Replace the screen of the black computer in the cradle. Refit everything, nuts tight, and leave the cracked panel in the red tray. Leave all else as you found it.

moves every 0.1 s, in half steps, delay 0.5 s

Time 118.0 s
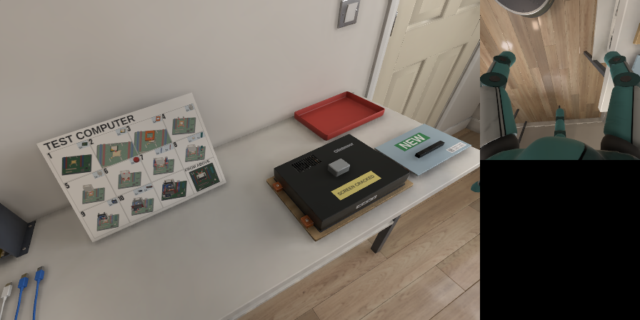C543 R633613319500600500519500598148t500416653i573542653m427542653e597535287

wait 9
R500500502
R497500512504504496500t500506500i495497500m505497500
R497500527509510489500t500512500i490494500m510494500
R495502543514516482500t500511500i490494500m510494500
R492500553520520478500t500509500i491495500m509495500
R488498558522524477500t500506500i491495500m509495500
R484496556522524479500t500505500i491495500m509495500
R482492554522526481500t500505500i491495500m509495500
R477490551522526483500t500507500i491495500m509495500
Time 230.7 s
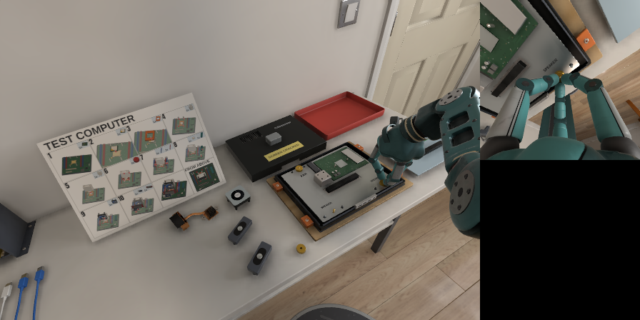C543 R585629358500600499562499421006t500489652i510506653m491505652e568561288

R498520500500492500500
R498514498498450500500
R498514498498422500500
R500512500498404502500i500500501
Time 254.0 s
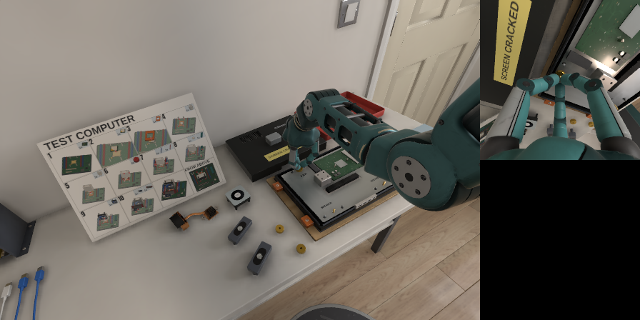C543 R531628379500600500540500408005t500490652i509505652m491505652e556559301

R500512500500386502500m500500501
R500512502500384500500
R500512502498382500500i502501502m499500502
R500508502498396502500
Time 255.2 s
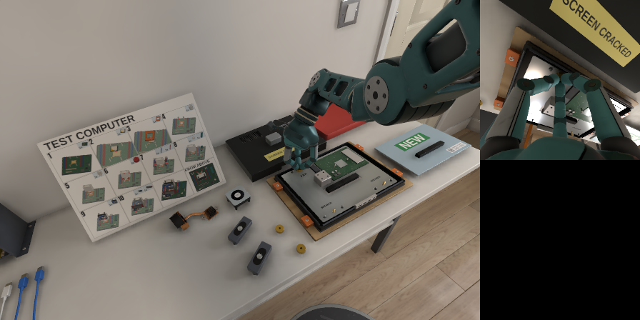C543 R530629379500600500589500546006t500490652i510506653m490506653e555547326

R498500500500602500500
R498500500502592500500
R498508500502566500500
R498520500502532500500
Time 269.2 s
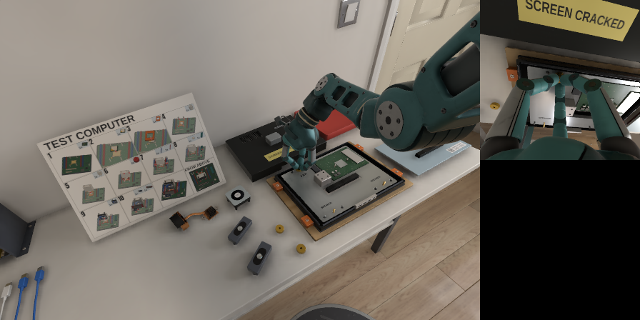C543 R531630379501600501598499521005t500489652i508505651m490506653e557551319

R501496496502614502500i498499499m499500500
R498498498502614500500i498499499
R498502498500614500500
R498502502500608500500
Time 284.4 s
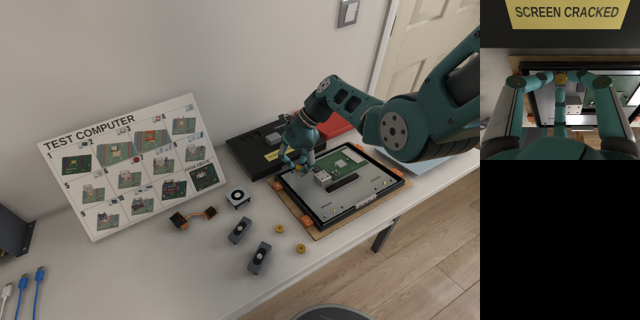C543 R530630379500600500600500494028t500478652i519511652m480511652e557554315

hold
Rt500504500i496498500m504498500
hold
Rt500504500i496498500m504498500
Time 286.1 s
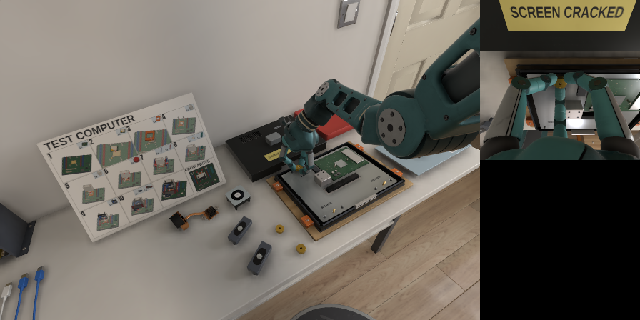C543 R530632379500600500600500494015t500486651i514508652m485508652e557553316

R500496498i476487484m525486483
R500494498i476486484
R500490498t500519489i474486482m527485481
R500486498t500520489i473485481m528484480
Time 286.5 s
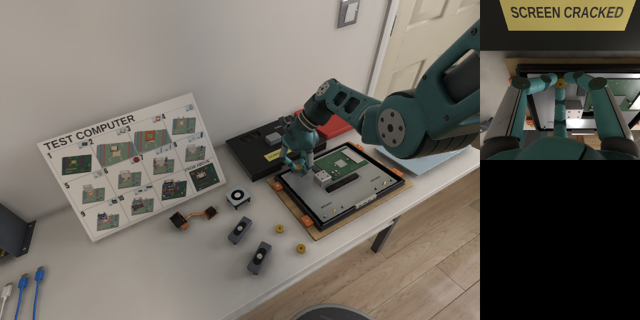C543 R530632379500600500600500494015t500486651i514508652m486508652e557553316

R500480498i473485481
R500482500i473485481
R500490500
hold
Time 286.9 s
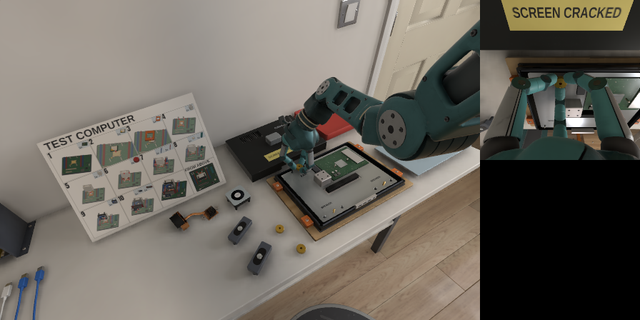C543 R530631379500600500600500494015t500486651i514508652m486508652e557553316

hold
hold
R495484495
R485470484
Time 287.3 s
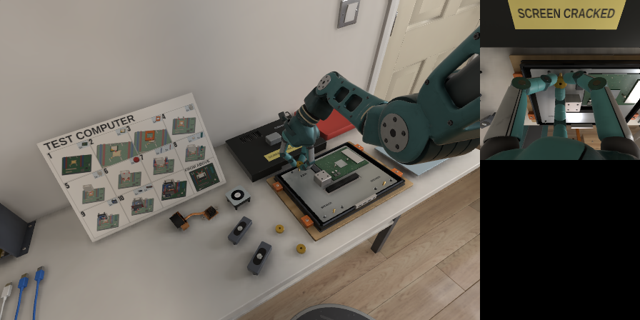C543 R530628379500600500600500494014t500486651i513508651m485508652e558554314

R463476463i473486481m529484479
R441492444i473486481m529484479
R429500431i473486481
R427502431i473486481
R429504431i473486482m529484479
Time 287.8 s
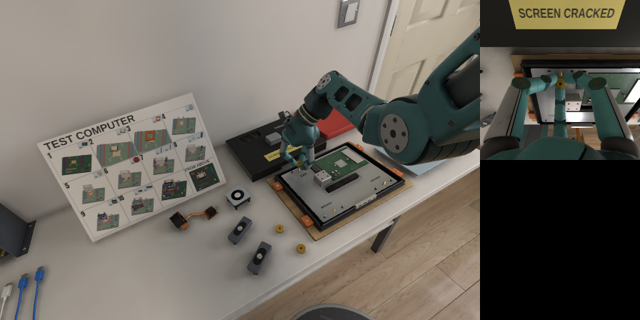C543 R530626378500600500600500494014t500486651i513508651m485508652e558554314

R431506432i473486482m529484479
R438522437t500519489i473486482m529484479
R448540450i473486482m529484479
R471558471i473486482m529484479
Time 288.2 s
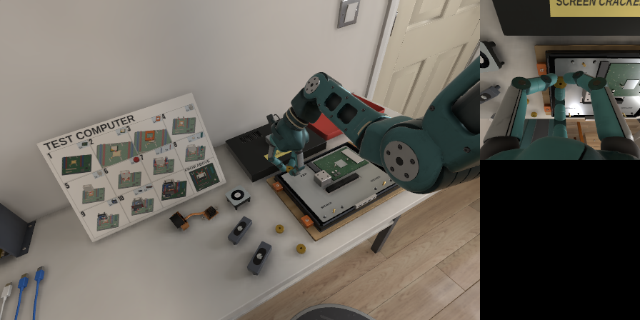C543 R519623368500600500600500494014t500486651i513508651m485508652e555558304

R490566490i473487482m529484479
R500552500i473487482m529484479
R500530502i473487482m529484479
R502512502i473487482m529484479
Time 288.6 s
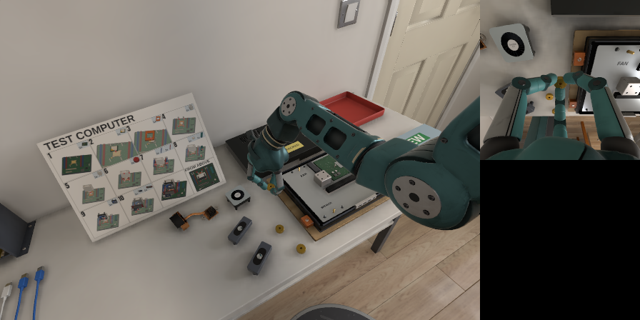C543 R506625355500600500600500494014t500486651i513508652m485508652e554560295

Ri473487482m528484480
Ri473487482
Ri473487482
Rt500515492i479490487m522488486
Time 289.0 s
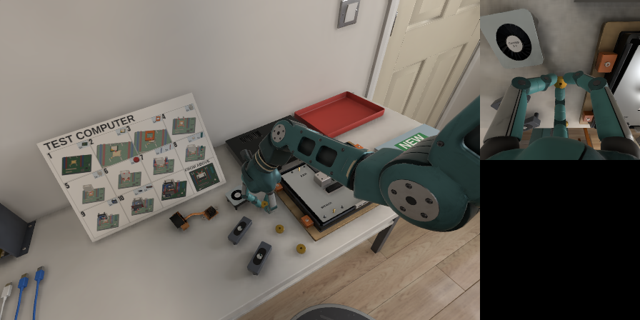C543 R501638350500600500600500494014t500486651i513508652m485508652e552560296

Rt500505497i492496496m508496496
R500502498t500499500i501500500m500500501
Rt500499500m499500500
Rt500499500i501501500m499501500
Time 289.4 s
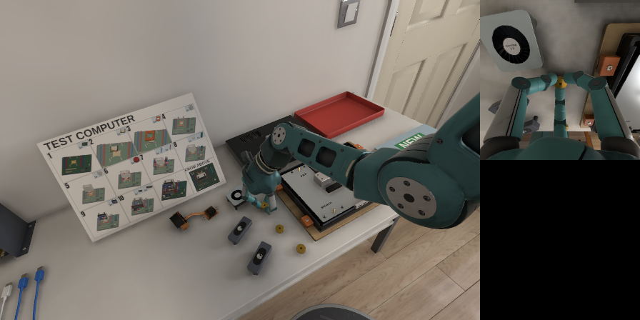C543 R501639350500600500600500494014t500486651i513508652m486508652e552559297

Rt500499500i501501500m498501500
Rt500495500i505503500m495503500
Rt500486500i512507500m488507500
R502502498t500478500i519511500m481511500
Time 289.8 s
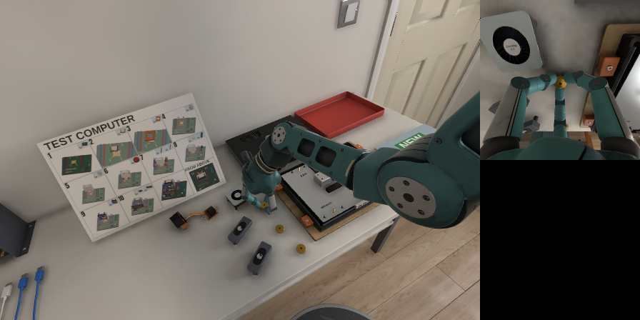C543 R501639351500600500600500494016t500485651i514508652m485509652e552559296

R502486498t500472500i524514500m476514500
R502462498t500471498i526515498m473515498
R504432501t500483500i517510500m483510500
R507412504500498500500t500491501i510506501m490506501
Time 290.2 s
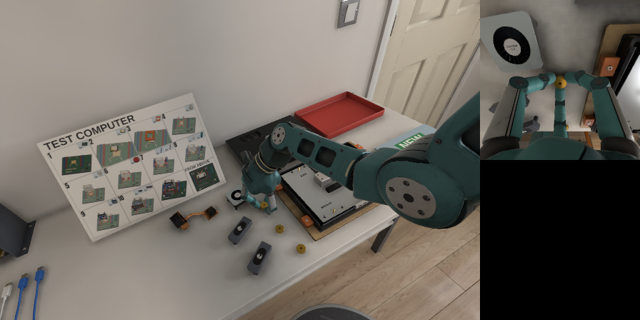C543 R501639351500600500600500494021t500482652i516509652m483510652e552559296

R536428512500488500500i503502502m497501502
R572464526500478498500m500500501
R597494536498470498500
R602504539498468500500t500501500
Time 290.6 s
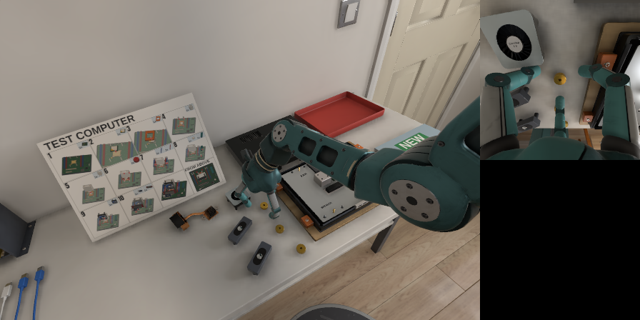C543 R501635350500600500600500494079t500451651i541523652m459524651e552560295

R602508539500468500500
R602510537500468498500
R601510536500468498500
R599508536500470498500
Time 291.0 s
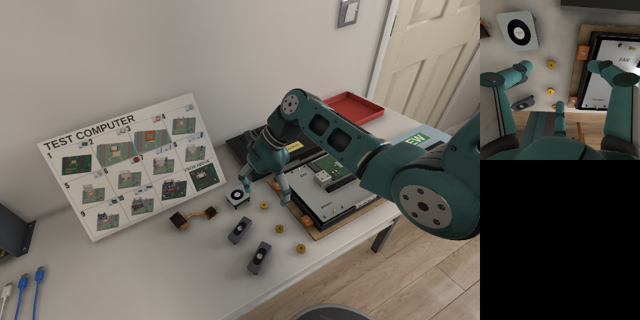C543 R509622353500600501600500502100t500442652i550529653m450529653e555560294

R583506531500474498500
R562504524500480498500
R534502514500488498500
R513502505
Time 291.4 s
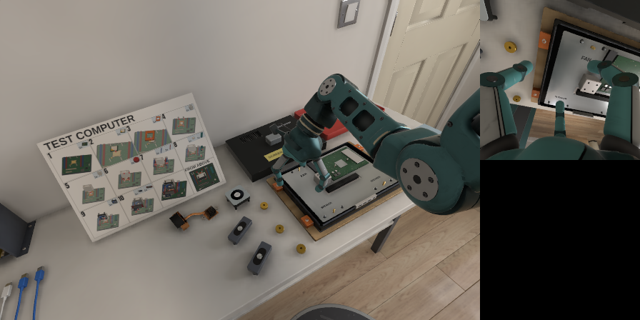C543 R528623360499600501598501522099t500443652i550529653m450529653e559559300

hold
hold
hold
hold
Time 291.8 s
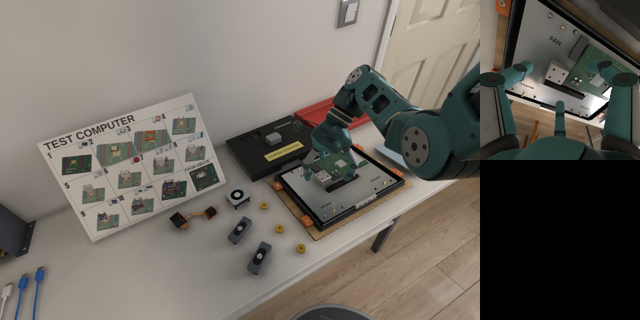C543 R548624367499600501590500543099t500443652i550529653m450529653e563556309

hold
R500510500498500500500t500503500i497498500m503498500
R500522500t500504500m504498500
R500528500t500504500i496498500m504498500
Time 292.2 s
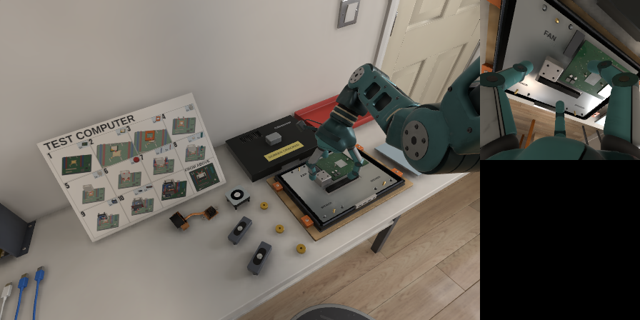C543 R550625368500600501589499545099t500443652i550529653m450529653e564556310

R500524500t500505500i496498500m504498500
R500514500t500505500i496498500m504498500
Rt500505500i496498500m504498500
Rt500505500i496498500m504498500
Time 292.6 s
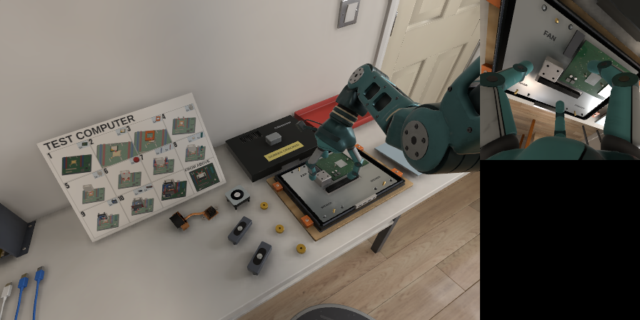C543 R550625368500600500589499545097t500443652i549529653m450529653e564556310

Rt500505500i496498500m504498500
Rt500505500i496497500m504497500
Rt500505500i495497500m504497500
Rt500499500i495497500m504497500
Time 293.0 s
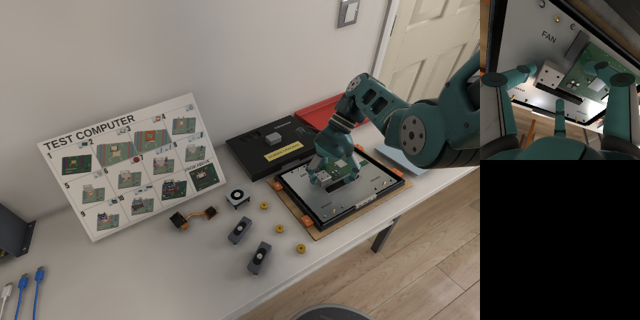C543 R550630368500600500589500545086t500450652i545526653m455526653e564555312

Rt500499500i495497500m504497500
Ri495497500m504497500
Ri495497500m505497500
Ri495497500m505497500
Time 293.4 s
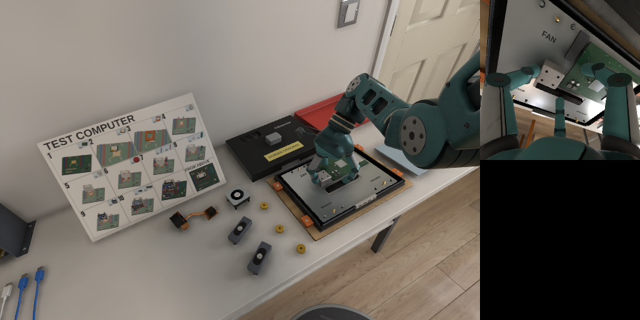C543 R550630368500600500589500545076t500455652i540523653m460523653e564555312

Ri495497500m505497500
Ri495497500m505497500
Ri495497500m505497500
Ri495497500m505497500
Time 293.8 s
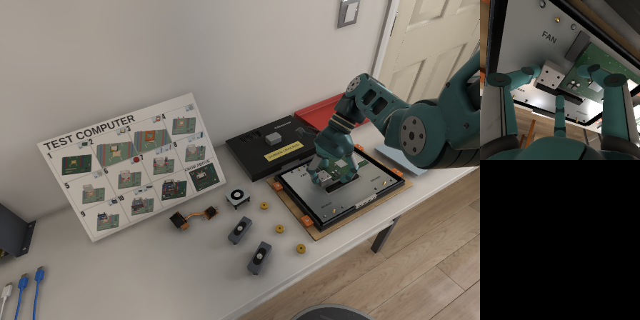C543 R550630368500600500589500545067t500455652i535520653m465520653e564555312

Ri495497500m505497500
Ri495497500m505497500
Ri495497500m505497500
Ri495497500m505497500
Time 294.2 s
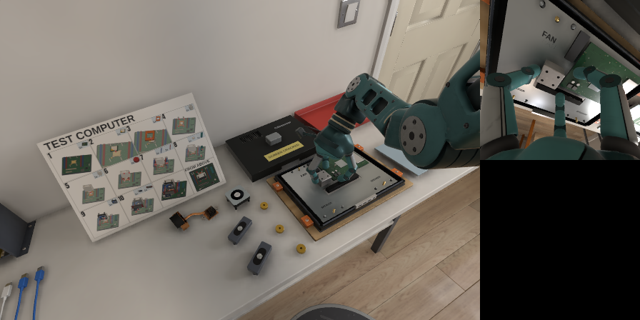C543 R550630368500600500589500545058t500455652i529517653m470517653e564555312

Ri495497500m505497500
Ri494497500m505497500
Ri494497499m505497500
Ri494497499m505497500
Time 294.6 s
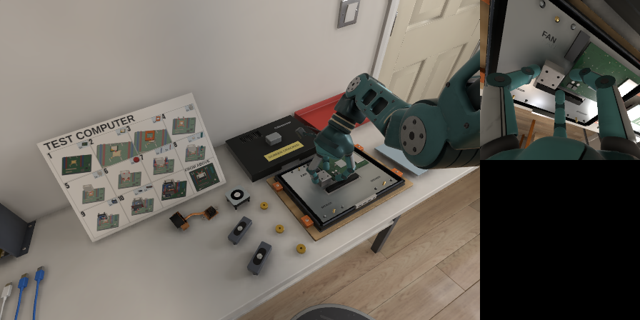C543 R550630368500600500589500545050t500455652i524514653m476514653e564555312

Ri495497500m505497500
Ri496497500m505497500
Ri495497500m505497500
Ri495497499m505497499
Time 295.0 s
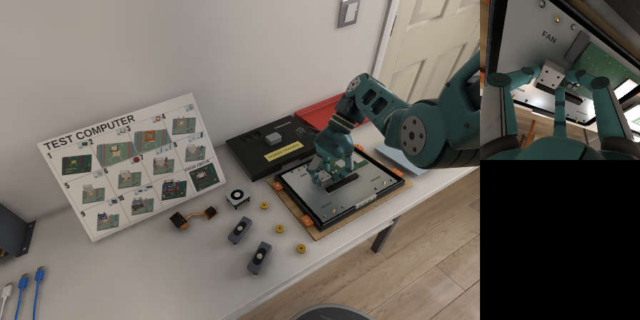C543 R550630368500600500589500545040t500455652i517510653m482510653e564555312

R500500500i494497499m501499499
Rt500501500i497498499m502499499
Rt500517496i481489487m519489487
Rt500533489i467481468m534480470
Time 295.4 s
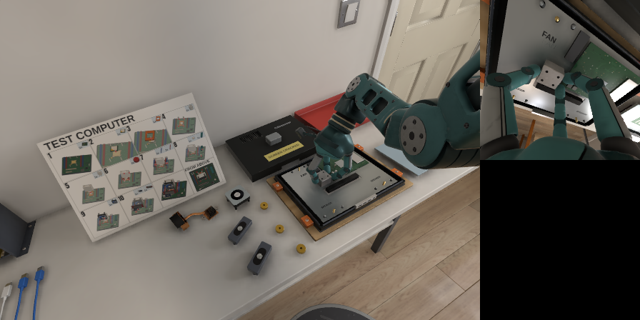C543 R550630368500600500589500545031t500455652i511506653m488507653e564555312

Rt500543482i460477454m539477457
Ri461478456m538478459
Ri461477455m538478457
hold
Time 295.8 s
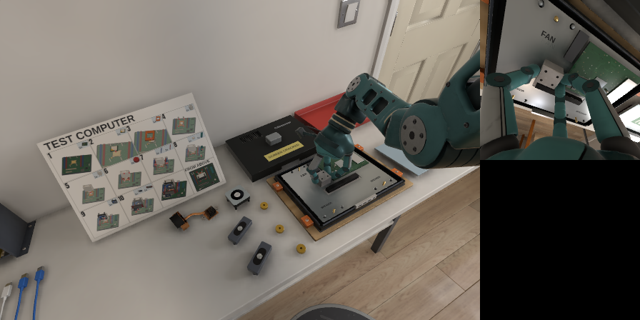C543 R550630368500600500589500545027t500454653i508505653m491505653e564555312

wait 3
R498496500
hold
hold
R498488500
R498478500
R498470500
R498466500t500541482
R498476500500500500500
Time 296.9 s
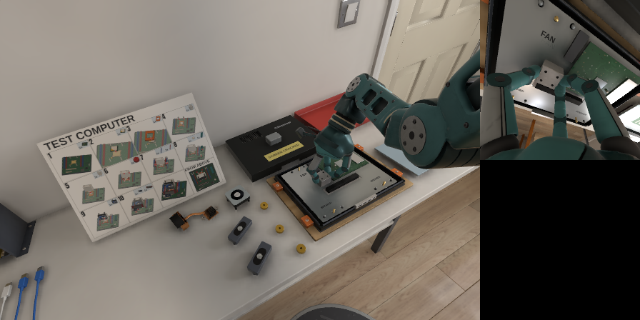C543 R550630368500600500590500545020t500457652i505503651m495503650e564555312

hold
R502494498
R502494500
hold
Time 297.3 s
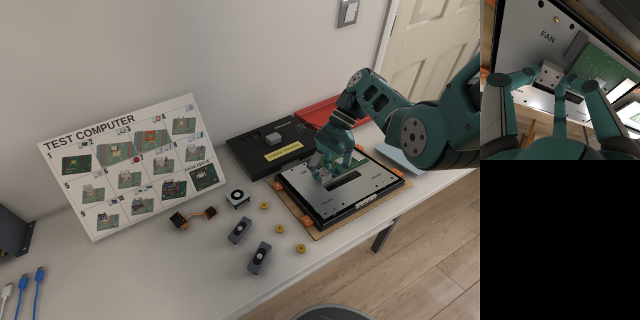C543 R550626368500600500589500545020t500457652i505503651m495503650e564556311

hold
hold
hold
R500498500
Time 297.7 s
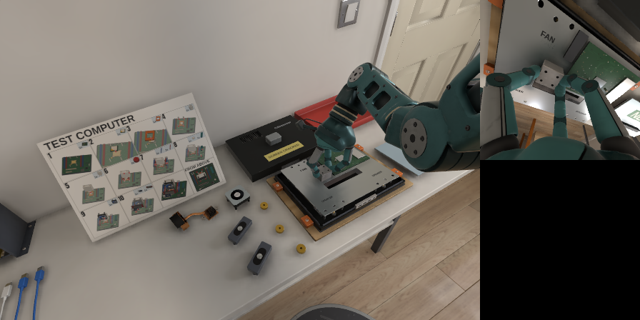C543 R549624368500600499589500545020t500457652i505503651m495503650e564556311

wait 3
R493478494
R481460486
R452466469502500498500
R423484450
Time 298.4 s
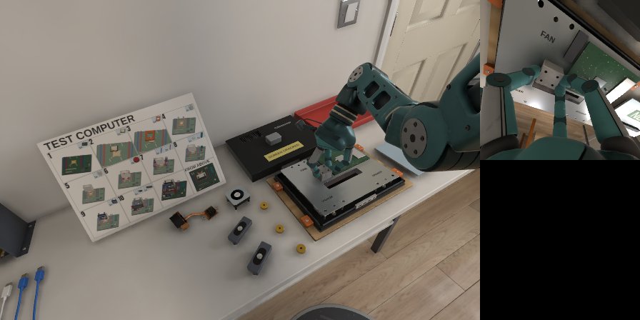C543 R549624368500600499590500545020t500457652i505503651m495503650e564556311

R407494439
R405496438
R407498439
R407500441502500498500
R407500441
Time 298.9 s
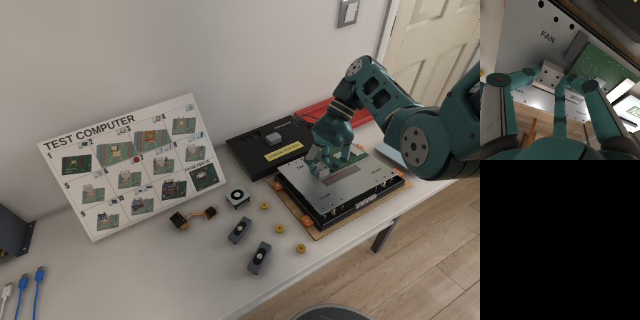C543 R545619365500600500590500545020t500457652i505503651m495503650e562557307

R407498441
R407498441
R406498443
R407498441
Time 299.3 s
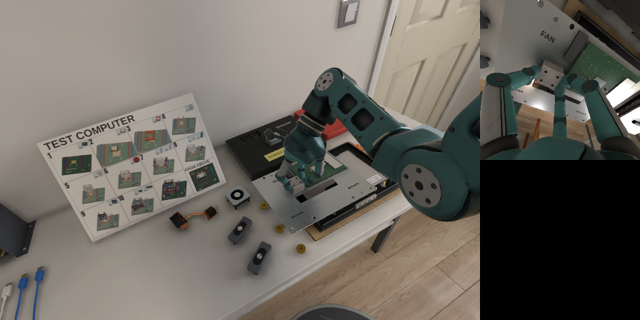C543 R525619352501600500589499545020t500457652i505503651m495503650e558560296

R406498443502500500500
R406498443
R406498443
R407496441502500500500
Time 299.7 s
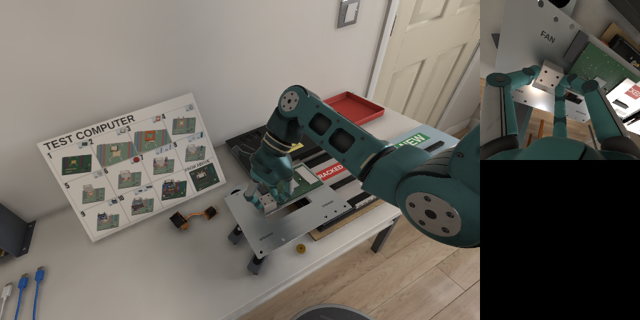C543 R505619340502600501589498545020t500457652i505503651m495503650e555561291

R407496441
R404496442
R406498443
R404498442502500500500
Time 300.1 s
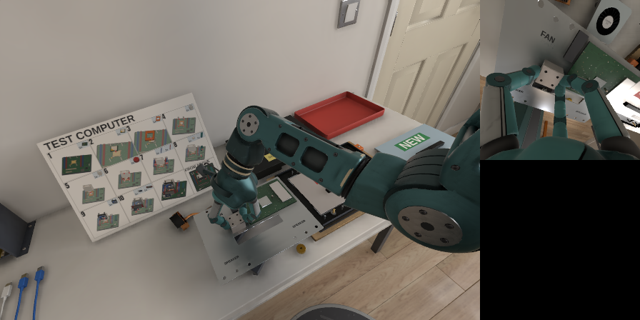C543 R486619327502600502589498545020t500457652i505503651m495503650e550560290

R406500443
R414512446
R426530453
R455554472
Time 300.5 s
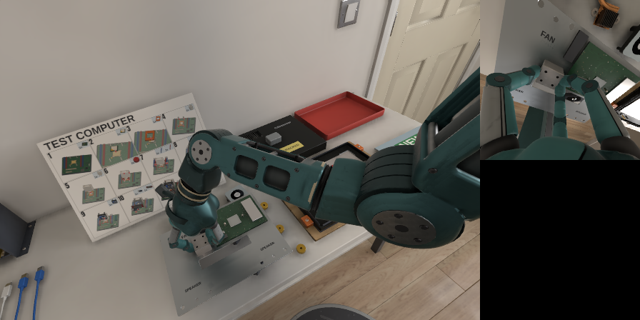C543 R466620315502600502589497545020t500457652i505503651m495503650e539558291

R483570492
R502562502
R503536507
R501514504
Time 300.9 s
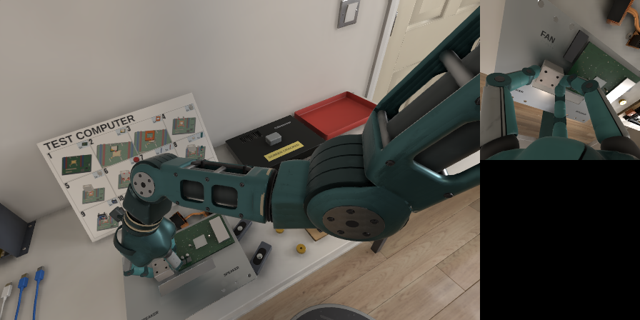C543 R446621302502600503589497545020t500457652i505503651m495503650e524552290

R502502502502500498500
hold
hold
Rt500534488i466481467m533481468
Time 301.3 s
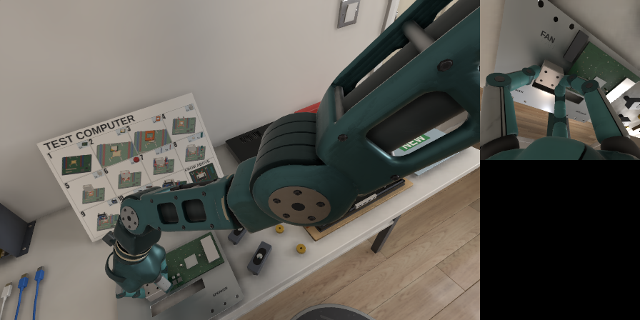C543 R441634298502600503589497545020t500457652i505503651m495503650e511544291

Rt500514497i485491490m515492490
Rt500499500i500500501m500500501
R502502500500500498500t500499500i501500500m499500500
Rt500499500i501501499m499501499
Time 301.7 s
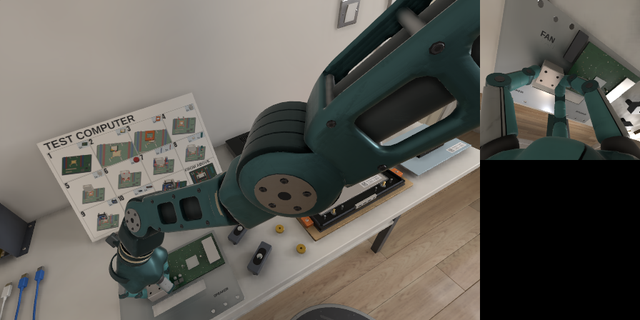C543 R440636299502600503589497545020t500457651i505503651m495503650e509542291

R500500500t500499500i501501499m499501499
R500492500t500496500i504503499m495503500
R500484500t500489500i515509500m483510501
R502476498t500484500i526515500m473515501
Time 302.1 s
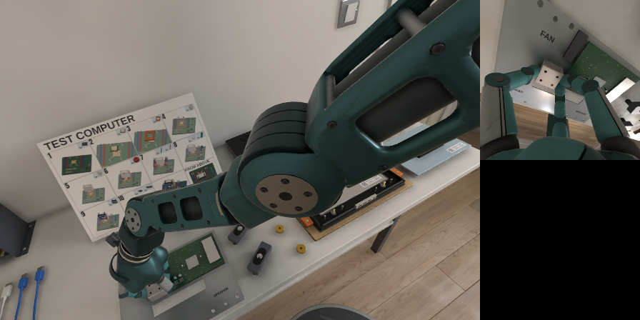C543 R441636299502600503590497544024t500455652i506504652m494504652e509542291

R502472500t500483501i531518501m470518501
R502480500t500487501i526515501m476514501
Rt500494500
Rt500499500m493504500
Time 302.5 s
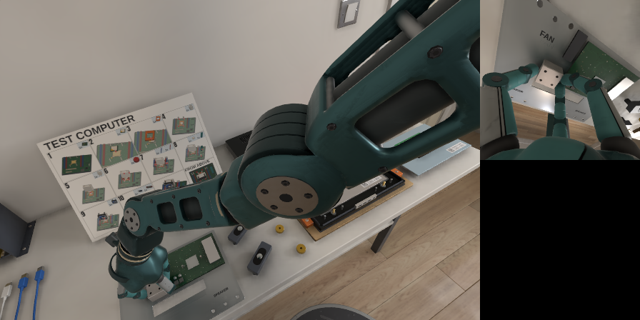C543 R441635299502600503589496545029t500452652i509505652m491505651e510542291

Rt500503500
Rt500504500
Rt500508500i499499500m501499500
R502482500t500512500i494496500m506496500
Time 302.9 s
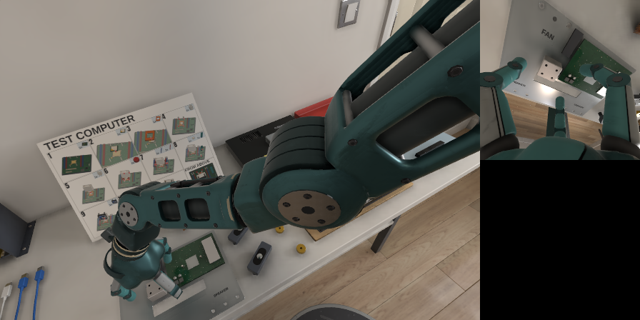C543 R441630299502600503589496544094t500432653i542524653m458524653e514546290

R506460501500502502500t500516500i490494500m510494500
R530452513500512502500t500513500i490494500m510494500
R564454524500526500500t500511500i489494500m511494500
R587460533500534500500t500512500i489494500m510494500
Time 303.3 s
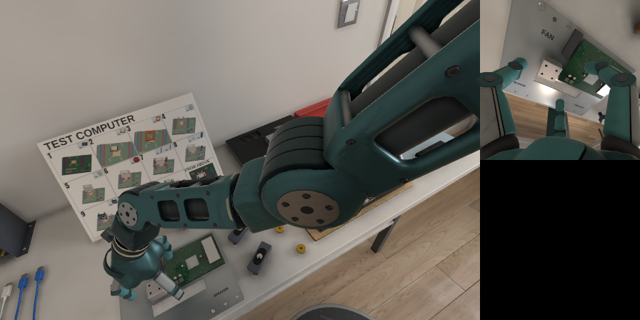C543 R441630299502600503589496544098t500435653i546527653m454526653e514546290

R596466537500538500500t500512500i495497500m505497500
R596472537500538500500t500512500i496498500m504498500
R594472537500538500500t500508498i488493496m512493496
R594472539500538500500t500501500i498499500m502499500
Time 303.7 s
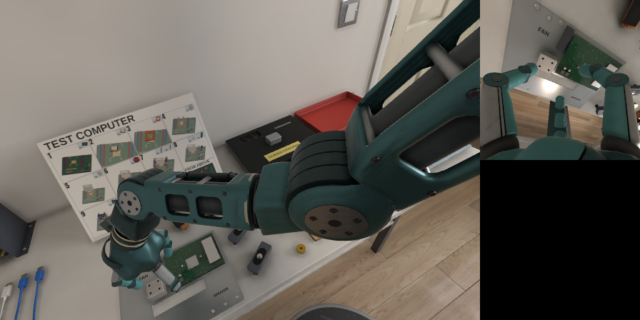C543 R443624300501600503591497542075t500450653i538522653m463522653e520550289

R594472539500538500500t500501500
R596472537500538498500
R594472537500538498500
R592474537500538500500
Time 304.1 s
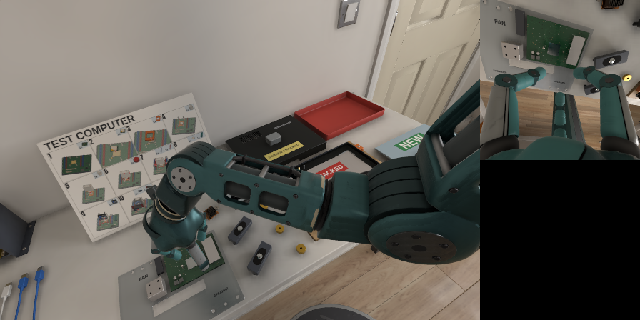C543 R464615308501600503599499514050t500466653i528516653m472516653e540559286

R594474537500538500500
R594472537500538498500
R592472539500538498500
R592472539500538500500
